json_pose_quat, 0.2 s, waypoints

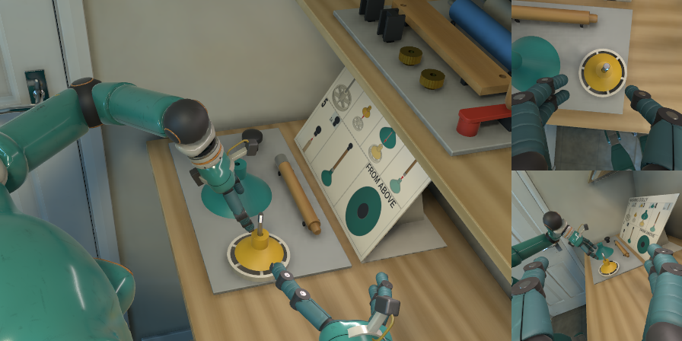R 358 -239 304, 49 87 -10, 81 -49 -32, 126, tips 0 -75 146, 12 74 147, -12 74 147. L 462 82 143, 39 -12 -91, -36 -93 -3, 75, tips 0 47 146, 12 -45 147, -12 -45 147. Base. Camera -91 -597 944, 51 59 -63, 77 -63 3
{"right": {"position": [0.358, -0.239, 0.304], "rotation": [0.429, -0.693, -0.265, -0.514], "gripper": 0.126, "thumb": [0.000, -0.075, 0.146], "index": [0.012, 0.074, 0.147], "middle": [-0.012, 0.074, 0.147]}, "left": {"position": [0.462, 0.082, 0.143], "rotation": [0.022, 0.960, -0.182, 0.209], "gripper": 0.075, "thumb": [0.000, 0.047, 0.146], "index": [0.012, -0.045, 0.147], "middle": [-0.012, -0.045, 0.147]}, "base": [0.000, 0.000, 0.000]}

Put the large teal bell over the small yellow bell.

{"left": {"position": [0.486, 0.119, 0.161], "rotation": [0.012, 0.967, -0.149, 0.208], "gripper": 0.098, "thumb": [0.000, 0.058, 0.146], "index": [0.012, -0.057, 0.147], "middle": [-0.012, -0.057, 0.147]}}
